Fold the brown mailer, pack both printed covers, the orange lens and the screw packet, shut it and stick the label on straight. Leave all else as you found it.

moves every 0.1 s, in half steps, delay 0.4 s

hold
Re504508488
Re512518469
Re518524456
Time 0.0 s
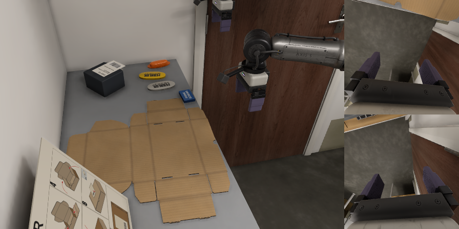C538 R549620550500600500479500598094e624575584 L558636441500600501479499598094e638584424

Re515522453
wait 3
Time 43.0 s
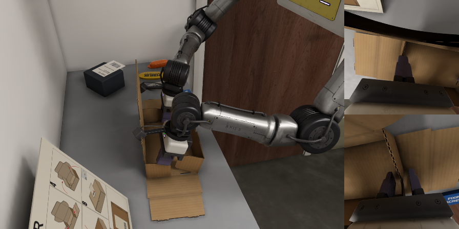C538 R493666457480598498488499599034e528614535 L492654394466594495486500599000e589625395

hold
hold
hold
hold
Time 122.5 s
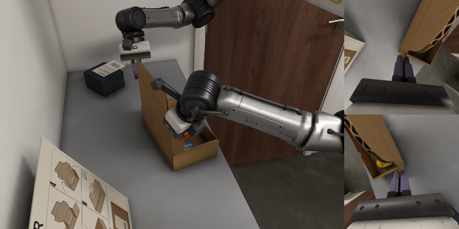C538 R472627461508589454401503489002e525599538 L502627396471589536573496568002e594600362

R508500497501536502500 L503500508499464503500
R509502499502536499500 L504500510498464501500e508522528
R508500497502536499500 L503498508500464500500
R510500496502536499500 L503500508498464501500
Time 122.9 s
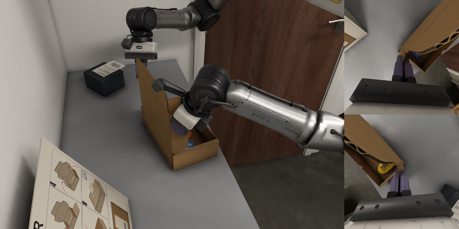C538 R474627461494589455402503518002e530604540 L503627397462589525551497586002e597603365

R509500495502536499500 L503500508498462501500
R507502496502536499500e524520478 L501500509498462501500
R507500496500536500500 L499498510499464503500
R507500496500536500500 L500498507499464503500
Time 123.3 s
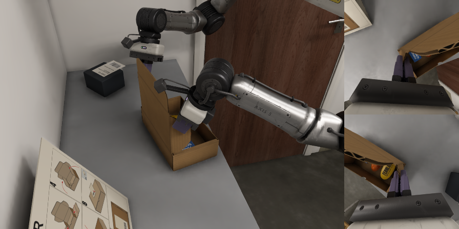C538 R476627460481589458410502544002e535607539 L504627399457589513526498597002e599608370

R506500494502536499500 L500500507499464503500
R506502494502538499500 L498500508498464501500
R506502494502538499500 L498498508498464501500
R506500494500536500500 L499500510499464503500
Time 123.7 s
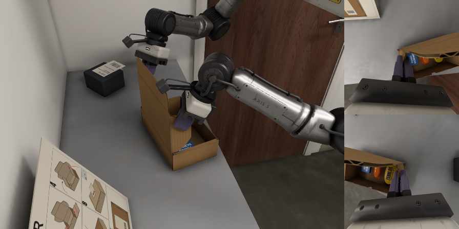C538 R478627459470589465426501567002e540612535 L505627401455589500498499600002e599611376

R510502496499534506500 L504500510496466509500
R515504498495530510500 L509502511495470515500
R522510505490522518500 L517508513490478522500
R527512509487512525500 L523512514487486529500
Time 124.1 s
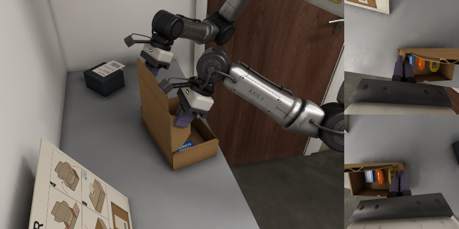C538 R479627458461589476447500585002e545614530 L504627403457589487470500596002e597614384

R529516513486506530500 L527514514485494533500
R527518514484502531500 L526514512484498536500
R526520512485500533500 L526518512484500536500
R526520512487500532500 L526520512483500534500
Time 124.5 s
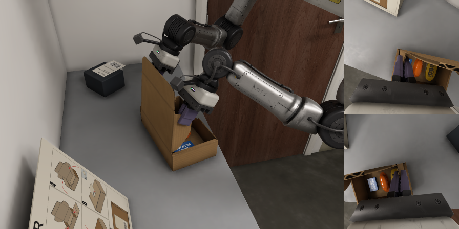C538 R483628458446582479465501594002e552618528 L507628405450583474452499588002e600618391

R523522511487500532500 L525522510483502534500e560506498
R522524512487498532500 L522524510482504535500e556504496
R521526511489496532500 L521526508482506532500e552502501
R519526512491494531500 L521526508481506530500e548502501
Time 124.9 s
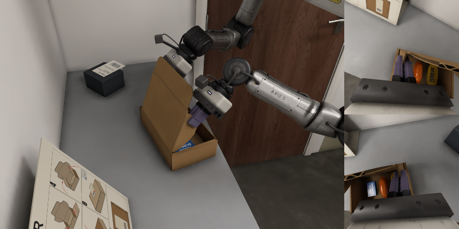C538 R489632460428563471466503594002e566622537 L512632408432564464451497587002e614621391

R515524509493494530500 L519524507482506528500
R511520507496494524500 L515522505483508522500
R507512503498496513500 L508514502
L503506501498502504500
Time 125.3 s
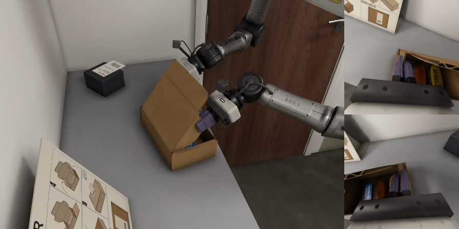C538 R493637463416540464462503592002e580624544 L517636410418541460455497589002e626622391

hold
hold
R498500501500500500518 L499500503499500503500
hold
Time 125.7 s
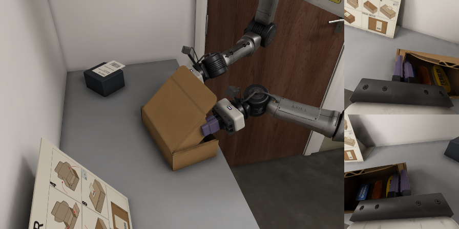C538 R496640464412526459458500591002e590624544 L520640411412526460458500591002e632622391

hold
hold
hold
hold
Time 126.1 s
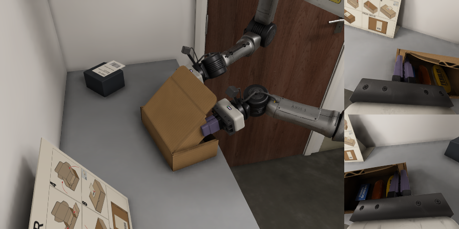C538 R495640464412525459458500591002e590624544 L520640411412526459458500591002e632622391

R504498502
R523492511e518496517
R541488524502502496480e526492534
R526484538507502484500e488486557
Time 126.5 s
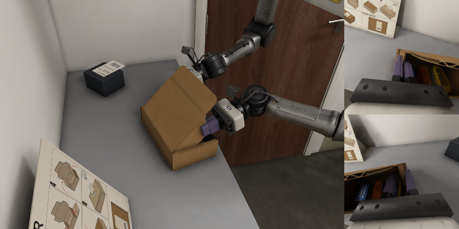C538 R495640464412526459458500591020e590624544 L520640411412526460458500591002e632622391

R493482546513500471500
R463482551520500460500
R450484552523500453500
R445486544522500449500
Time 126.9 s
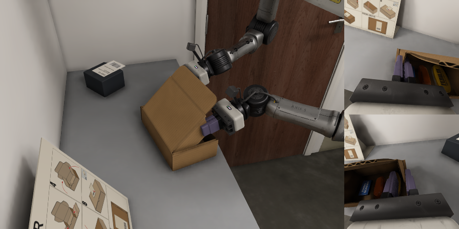C538 R501638468413529461459500591020e593624548 L520640411412526460458500591002e632622391

R443490533521502447500
R441496515521508447500
R440502497520512448500
R438506480515514448500
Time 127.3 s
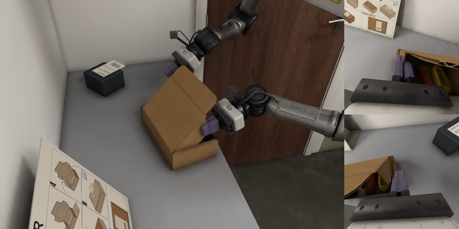C538 R493635479426559467459500591000e575618561 L520640411412526460458500591002e632622391

R440510471515518448500
R441512466516520450500
R445510461514524454500
R454508456508532460500
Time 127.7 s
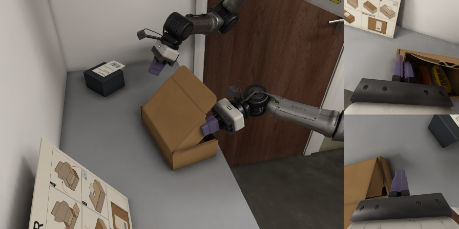C538 R481635481454587481465502594000e552613555 L520640411412526460458500591002e632622391

R466506453506542468500
R479506454505548481500
R490504454504552491500
R497504457501552497500
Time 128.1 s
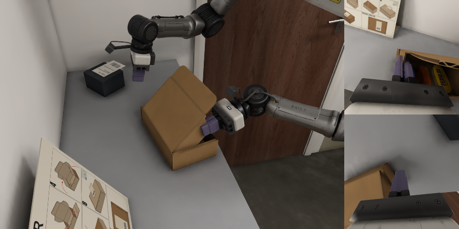C538 R468637473487599496483502598000e534607533 L520640411412526460458500591002e632622391

R498504459500548500500
R500504469500540500500
R501502476500530500500
R500500488498516501500
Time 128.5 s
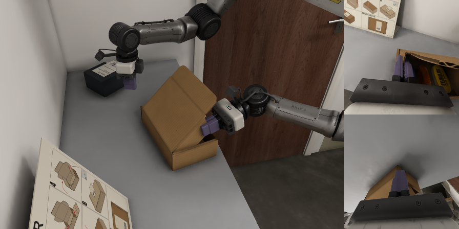C538 R464638462500600500520500598000e528601514 L520640411412526460458500591002e632622391

hold
hold
hold
Re496498505
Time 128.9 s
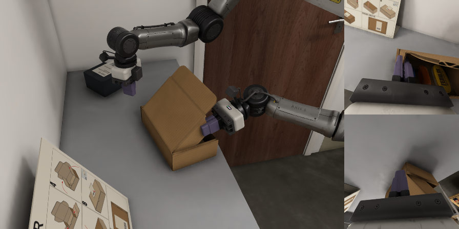C538 R464639456501600500546500589000e529600506 L520640411412526460458500591002e632622391

R501500494
R500496486499502503500e493494500
R504494472498504504500e488490500
R506492461497506502500e485486498
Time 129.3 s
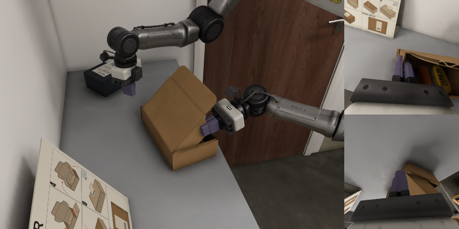C538 R464639456500600499546500589000e529600506 L520640411412526460458500591002e632622391

R510490451495508503500e482482494
R512490443495512503500e480478494
R518494442494514501500e477474493
R523498441494518501500e476472496
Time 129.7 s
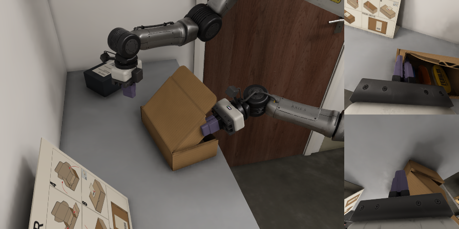C538 R465638452498600499548502588000e527599506 L520640411412526460458500591002e632622391

R527502448494522499500e475468497
R528508457496524498500e475468497
R527514467500526496500e475468497
R524520478501528494500e475468497
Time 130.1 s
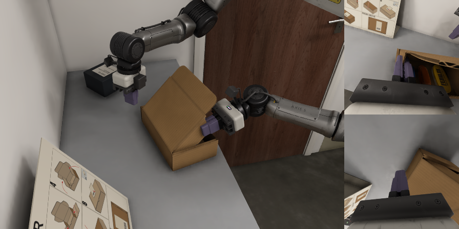C538 R468636439496600495556506583000e523594504 L520640411412526460458500591002e632622391

R520522487501530494500e478468499
R516522499502530496500e479470501
R510520505504530495500e482472502
R505518511504528495500e484476501
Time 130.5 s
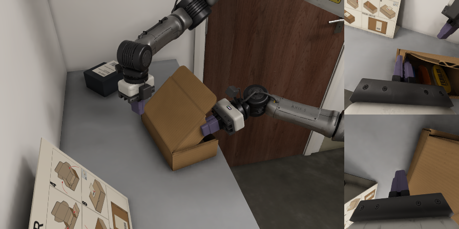C538 R474639431497600495571506570000e517587503 L520640411412526460458500591002e632622391

R501516513503524498500e488480503
R500512512503518498500e491486501
R500508507502512499500e493490500
hold
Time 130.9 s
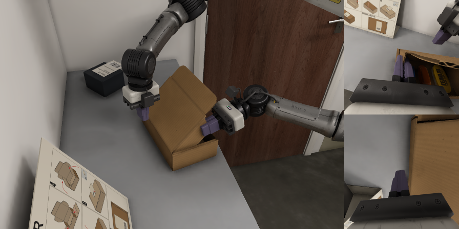C538 R477644430499600498585502552000e513581503 L520640411412526460458500591002e632622391

hold
hold
R503518498
R508536497
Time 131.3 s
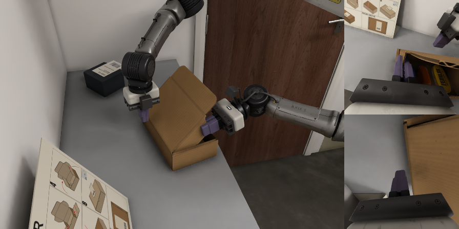C538 R477646433500600500591500541000e511577504 L520640411412526460458500591002e632622391

R512544497
R511544498
R510540496
R509532499
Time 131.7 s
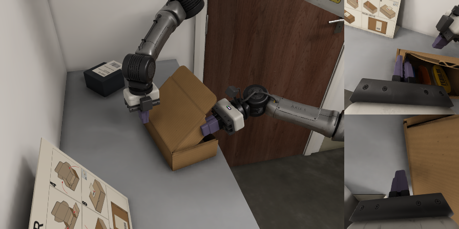C538 R477649433500600500591500542000e511578503 L520640411412526460458500591002e632622391

R508524502
R507518503
R506510501
hold
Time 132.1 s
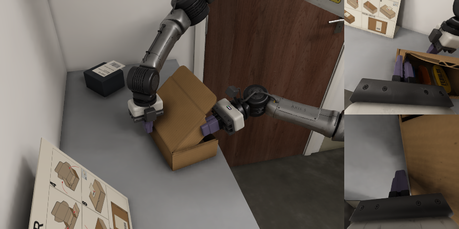C538 R480658432500600500591500542000e515582500 L520640411412526460458500591002e632622391

hold
L499498498499500503518
hold
hold
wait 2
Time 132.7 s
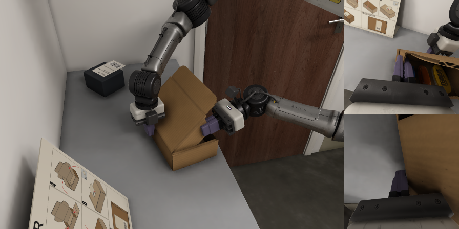C538 R480660432500600500591500542000e516584499 L520640411412526460458500591002e632622391

L503502501500500500500
L517498508
L542490519
L560480529503500493480
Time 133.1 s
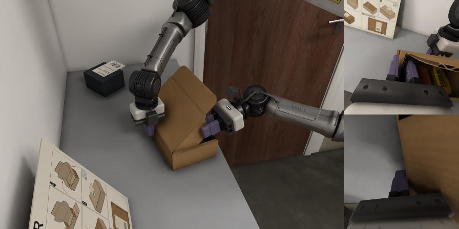C538 R480660432500600500591500542000e516584499 L519640411412525460459500591020e632622391

L566470534508500483500e541498505
L558464537512500474500e528500506
L549464533513500468500e513502513
L537464536516500464500e495506526
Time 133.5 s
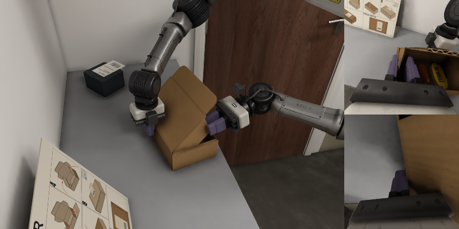C538 R480660432500600500591500542000e516584499 L525638413412526460459500591020e636622392

L525462541516498464500e476512541
L503462550517498466500e449518558
L478462563516500464500e417518579
L461460574516500464500e395512596
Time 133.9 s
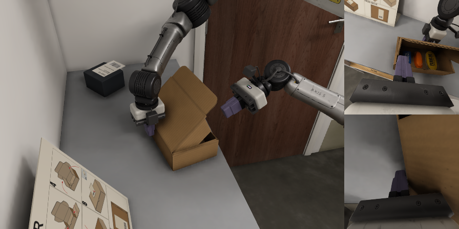C538 R481660432500600500591500542000e516584499 L537631421419547464459500591000e642622393

L454460578516498464500e384500602
L453460576517500466500
L453462572515500467500e394476587
L455478553512500474500e411474553
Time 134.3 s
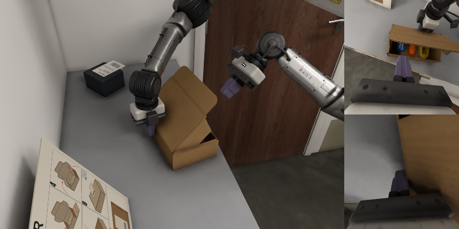C538 R481660432501600500591500542000e516584499 L536622433435570470459500591000e632625406

L457500522506500487500e441484511
L470512497502500496500e470494486
L487508494502500499500e488498488
Le500500496
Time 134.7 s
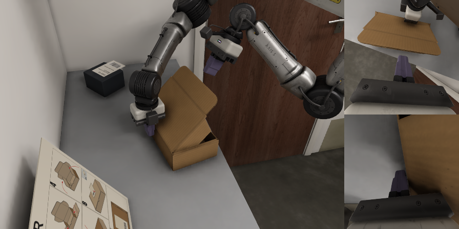C538 R481660432500600500591500542000e516584499 L526614449455587479459500591000e608623427

hold
hold
R501506502 L497518502
R501510502 L496534505
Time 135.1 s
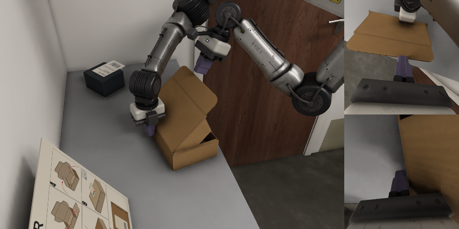C538 R481660432500600500591500542000e516584499 L520615450458589481459500591000e599621427

R501512502 L507538507
R502514503 L520538509
R502514503 L521542508499500503500
R502514503 L518542506497498507500
R502510503 L513544506495500508500
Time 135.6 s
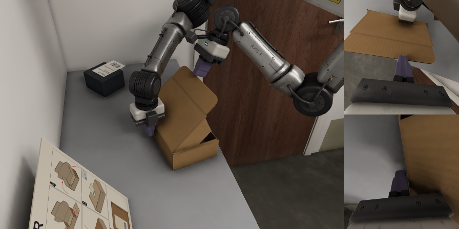C538 R480661432500600500591500542000e517584499 L520619450458589481458500591000e601621427

L509546504493500511500
L503548501492500517500
L497548495491500520500
L486548490491500520500e517504471
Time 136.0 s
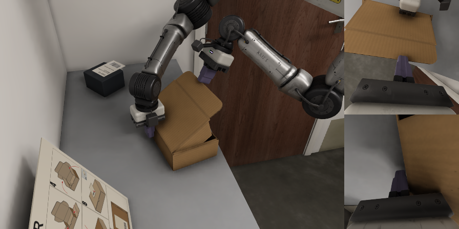C538 R480662432500600500591500542000e517584498 L524627452456588481458499591000e608623426

L479546485493500516500e504502472
L471542483496500505500
L474536485503500493500
L474526485510500482500
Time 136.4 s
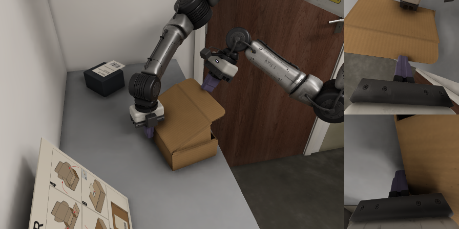C538 R480663432500600500591501542000e517584498 L527635454447582476458500591000e616625423

L475518487512500474500
L478510488511500472500
L485506491510500475500
R506510501 L492510495509498480500
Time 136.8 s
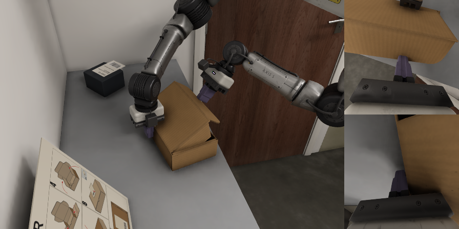C538 R480663433500600500591500542000e517584498 L523644452445579475458500591000e615625420

R506514501 L502516499508498483500
R507518503 L507520500508500483500
R507522503 L506522501509500480500
R505522504 L504520502507500481500
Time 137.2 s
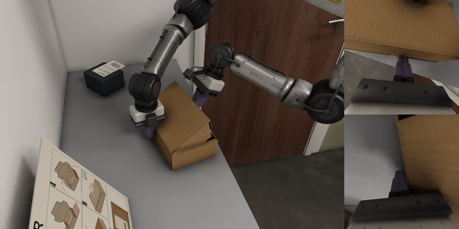C538 R480663433500600500591500542000e517584498 L519647450461590482459500591000e608623422

R505522504 L504516502507500484500
R505522504
R505522504 L502502499
hold
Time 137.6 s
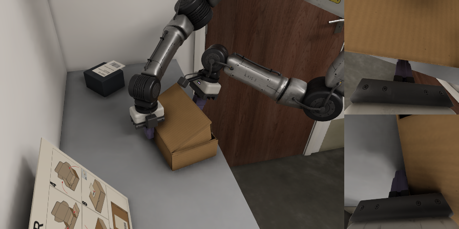C538 R480664433501600500591499542000e518585497 L519651450474596488458500591000e606623425

hold
hold
hold
L509486504
